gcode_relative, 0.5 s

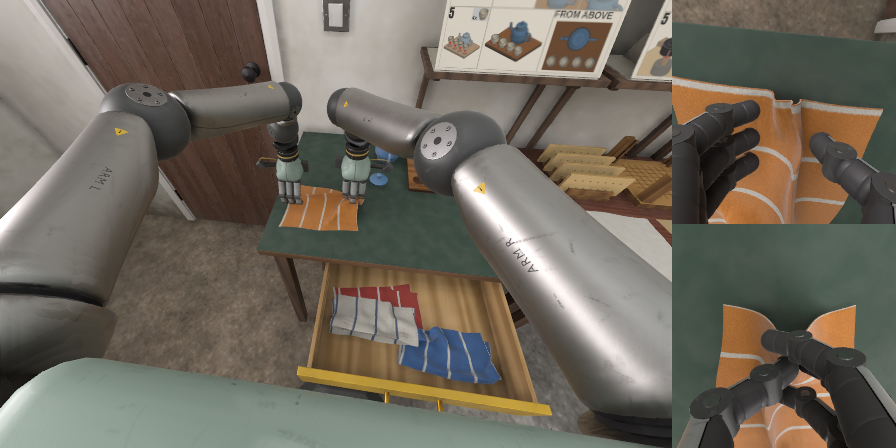R 668 26 856, -2 0 -100, -100 -1 2, 0, tips 0 2 141, 23 -7 143, 0 18 148, -23 -4 143. L 680 215 825, 0 0 -100, 100 0 0, 37, tips 0 29 145, 23 -27 147, 0 -26 147, -23 -26 147. Base. Camera 132 11 1384, 62 8 -78, 13 -99 0

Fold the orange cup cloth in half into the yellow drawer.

T1 G91 G1 X0.0 Y0.0 Z0.0 A0.0 B0.0 C0.0 S0.3
T2 G91 G1 X0.6 Y0.0 Z-15.7 A0.0 B0.0 C0.0 S36.6
